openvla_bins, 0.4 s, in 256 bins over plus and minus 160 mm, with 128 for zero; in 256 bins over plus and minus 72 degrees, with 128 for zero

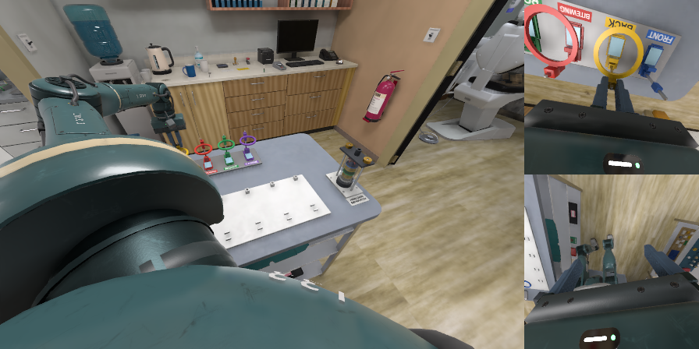R 388 150 113, 0 72 69, 69 50 -52, 110. L -355 -126 733, -1 71 70, -94 23 -25, 14. Base. Head 46 44. Camera 545, 0 -72 -69

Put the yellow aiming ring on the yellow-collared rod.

128 128 128 128 128 128 255 126 124 126 128 128 128 16 128 128 128 128 128
